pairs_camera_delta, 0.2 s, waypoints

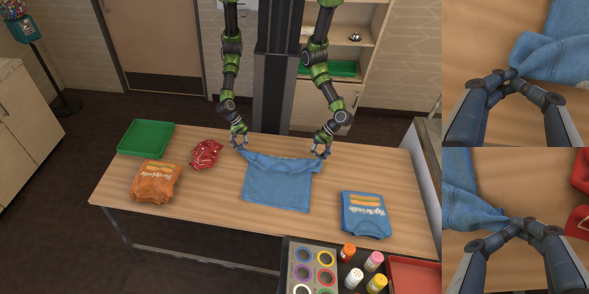R 95 0 1567, 1 84 54, -96 -14 23, 0, tips 0 -1 140, 12 1 143, -12 7 146. L 495 51 1486, 1 84 54, -100 -4 8, 0, tips 0 0 140, 12 -6 145, -12 -2 143. Base. Camera 1190, -6 -68 -73

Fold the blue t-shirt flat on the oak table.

R: position x=+4 y=-9 z=+19 rotation rx=+2.0 ry=+0.0 rz=-0.2 thumb thumb_x=+0 thumb_y=+18 thumb_z=-12 index index_x=+0 index_y=-13 index_z=-8 middle middle_x=+0 middle_y=-22 middle_z=-12 | L: position x=+5 y=-9 z=+20 rotation rx=+2.0 ry=+0.3 rz=-0.3 thumb thumb_x=+0 thumb_y=-18 thumb_z=-11 index index_x=+0 index_y=+21 index_z=-11 middle middle_x=+0 middle_y=+14 middle_z=-8 | base forward=+0 left=+0 turn_left=+0.0
